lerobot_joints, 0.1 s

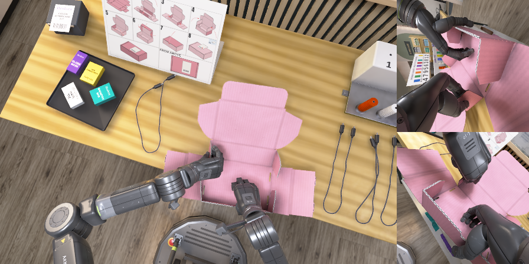R joints 22 7 -38 114 13 -94 21, 395 -7 880, -10 1 -99, 91 41 -9, 60, tips 14 6 124, 21 80 125, 4 82 124, -13 78 122, -28 80 109. L joints 41 43 -55 113 40 -49 -40, 502 120 922, 69 12 -72, -11 99 6, 0, tips 14 -36 124, 22 -49 125, 4 -50 124, -13 -48 121, -28 -49 109. Torso joints 344. Base. Camera 369 112 1823, 21 8 -97, 31 -95 -1
{"right_j1.pos": 21.8, "right_j2.pos": 7.4, "right_j3.pos": -37.8, "right_j4.pos": 113.7, "right_j5.pos": 12.8, "right_j6.pos": -93.8, "right_j7.pos": 20.8, "right_grip.pos": 62, "right_thumb_x.pos": 14.1, "right_thumb_y.pos": 6.0, "right_thumb_z.pos": 123.7, "right_index_x.pos": 20.9, "right_index_y.pos": 79.8, "right_index_z.pos": 125.1, "right_middle_x.pos": 4.1, "right_middle_y.pos": 82.0, "right_middle_z.pos": 124.0, "right_ring_x.pos": -12.7, "right_ring_y.pos": 78.3, "right_ring_z.pos": 121.6, "right_little_x.pos": -27.7, "right_little_y.pos": 79.9, "right_little_z.pos": 109.3, "left_j1.pos": 40.6, "left_j2.pos": 43.5, "left_j3.pos": -54.6, "left_j4.pos": 112.5, "left_j5.pos": 40.3, "left_j6.pos": -49.2, "left_j7.pos": -40.1, "left_grip.pos": 0, "left_thumb_x.pos": 14.4, "left_thumb_y.pos": -36.4, "left_thumb_z.pos": 124.2, "left_index_x.pos": 21.7, "left_index_y.pos": -49.5, "left_index_z.pos": 125.2, "left_middle_x.pos": 4.4, "left_middle_y.pos": -49.7, "left_middle_z.pos": 123.9, "left_ring_x.pos": -13.0, "left_ring_y.pos": -47.8, "left_ring_z.pos": 121.5, "left_little_x.pos": -27.6, "left_little_y.pos": -49.3, "left_little_z.pos": 109.4, "t1.pos": 344.0, "forward.pos": 0.0, "left.pos": 0.0, "turn_left.pos": 0.0}

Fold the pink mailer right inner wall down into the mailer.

{"right_j1.pos": 22.1, "right_j2.pos": 7.2, "right_j3.pos": -38.0, "right_j4.pos": 112.3, "right_j5.pos": 12.8, "right_j6.pos": -94.0, "right_j7.pos": 20.8, "right_grip.pos": 61, "right_thumb_x.pos": 15.5, "right_thumb_y.pos": 9.3, "right_thumb_z.pos": 124.2, "right_index_x.pos": 20.8, "right_index_y.pos": 80.8, "right_index_z.pos": 125.4, "right_middle_x.pos": 3.6, "right_middle_y.pos": 83.8, "right_middle_z.pos": 124.9, "right_ring_x.pos": -12.7, "right_ring_y.pos": 78.1, "right_ring_z.pos": 121.6, "right_little_x.pos": -27.3, "right_little_y.pos": 80.2, "right_little_z.pos": 108.7, "left_j1.pos": 37.2, "left_j2.pos": 43.6, "left_j3.pos": -54.6, "left_j4.pos": 116.1, "left_j5.pos": 34.2, "left_j6.pos": -50.9, "left_j7.pos": -36.0, "left_grip.pos": 0, "left_thumb_x.pos": 17.3, "left_thumb_y.pos": -55.9, "left_thumb_z.pos": 116.7, "left_index_x.pos": 20.1, "left_index_y.pos": -40.6, "left_index_z.pos": 121.3, "left_middle_x.pos": 4.4, "left_middle_y.pos": -48.4, "left_middle_z.pos": 123.4, "left_ring_x.pos": -11.2, "left_ring_y.pos": -43.2, "left_ring_z.pos": 119.4, "left_little_x.pos": -27.5, "left_little_y.pos": -49.2, "left_little_z.pos": 109.4, "t1.pos": 343.7, "forward.pos": 0.0, "left.pos": 0.0, "turn_left.pos": 0.0}
